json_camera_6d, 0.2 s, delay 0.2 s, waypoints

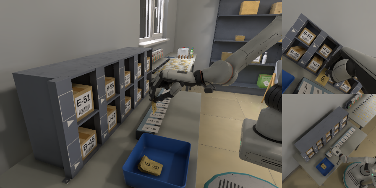R 65 20 764, -53 69 49, -77 -64 6, 0, tips 21 62 174, 32 77 178, 7 77 177, -14 60 80, -31 59 72. Base. Camera 485, 1 -93 -36
{"arm": {"position": [0.065, 0.020, 0.764], "rotation": [-0.356, 0.340, -0.870, -0.767, -0.638, 0.064], "gripper": 0.000, "thumb": [0.021, 0.062, 0.174], "index": [0.032, 0.077, 0.178], "middle": [0.007, 0.077, 0.177], "ring": [-0.014, 0.060, 0.080], "little": [-0.031, 0.059, 0.072]}, "base": [0.000, 0.000, 0.000]}

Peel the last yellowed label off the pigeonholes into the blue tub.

{"arm": {"position": [0.059, 0.066, 0.675], "rotation": [-0.347, 0.338, -0.875, -0.796, -0.599, 0.085], "gripper": 0.000, "thumb": [0.025, 0.090, 0.161], "index": [0.029, 0.058, 0.170], "middle": [0.007, 0.061, 0.168], "ring": [-0.014, 0.061, 0.079], "little": [-0.031, 0.059, 0.072]}, "base": [0.000, 0.000, 0.000]}
